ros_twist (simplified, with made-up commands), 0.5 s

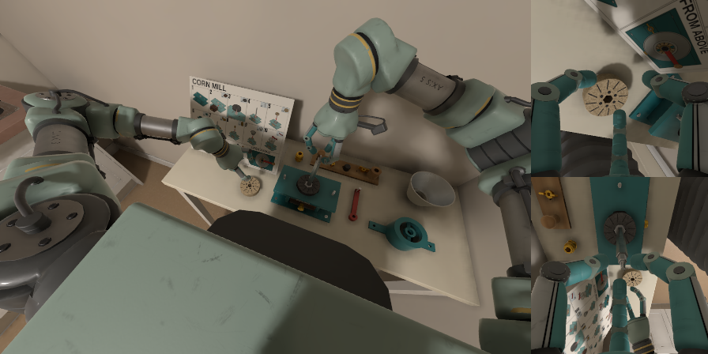R 440 -1 261, -1 0 -100, -86 50 1, 29, tips 0 -22 146, 19 11 146, -19 11 146. L 419 245 76, 27 -30 -92, 90 -25 35, 59, tips 0 38 147, 32 -19 147, -33 -19 147. Base. Camera 90 28 639, 49 20 -85, 37 -93 0

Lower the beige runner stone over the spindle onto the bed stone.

right_twist: {linear: {x: 0.129, y: -0.174, z: 0.122}, angular: {x: 0.08, y: -0.66, z: 0.57}}
right_gripper: {position: 0.029}
right_thumb: {thumb_x: 0.000, thumb_y: 0.000, thumb_z: 0.000}
right_index: {index_x: 0.000, index_y: 0.000, index_z: 0.000}
right_middle: {middle_x: 0.000, middle_y: 0.000, middle_z: 0.000}
left_twist: {linear: {x: 0.000, y: -0.001, z: 0.001}, angular: {x: 0.00, y: 0.00, z: 0.00}}
left_gripper: {position: 0.060}
left_thumb: {thumb_x: 0.000, thumb_y: 0.000, thumb_z: 0.000}
left_index: {index_x: 0.000, index_y: 0.000, index_z: 0.000}
left_middle: {middle_x: 0.000, middle_y: 0.000, middle_z: 0.000}
cmd_vel: {linear: {x: 0.000, y: 0.000}, angular: {z: 0.000}}
